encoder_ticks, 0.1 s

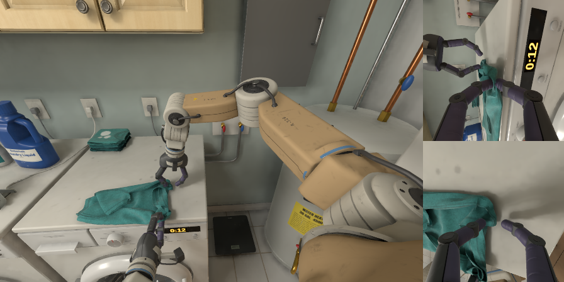R joints 105 31 -112 77 -66 12 -102, 516 -279 34, 17 11 -98, -49 -85 -18, 25, tips 0 -21 146, 0 21 147. L joints 48 -2 -99 88 31 -46 49, 418 -175 24, 70 -65 -30, -27 15 -95, 0, tips 0 10 144, 0 -6 143. Torso joints 457. Base. Head -45 31. Camera 90 -65 499, 60 -60 -53, -70 -71 0
3242,2405,768,2919,1302,2181,883,25,0,-21,146,0,21,147,2599,2020,922,3048,2401,1526,2610,0,0,10,144,0,-6,143,457,0,0,2048,1540,2406

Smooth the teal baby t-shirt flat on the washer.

3233,2406,766,2916,1310,2176,881,25,0,-21,146,0,21,147,2599,2020,921,3048,2402,1526,2610,0,0,-5,137,0,14,132,457,0,0,2048,1540,2406
